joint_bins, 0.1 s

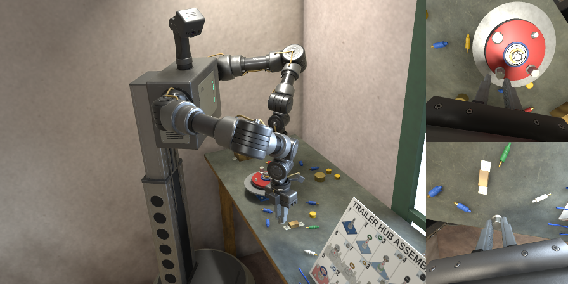R joints 94 34 -122 113 -61 -9 -71, 450 -257 97, 0 0 -100, 83 -55 0, 17. L joints 99 6 -123 117 -57 -5 -102, 402 83 123, 0 0 -100, -88 47 0, 25. Torso joints 798. Base. Camera 607 -1437 971, -28 86 -43, 96 27 -9

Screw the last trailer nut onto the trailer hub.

131 115 127 136 130 127 105 23 127 133 129 120 126 132 154 90 127 128 128 128
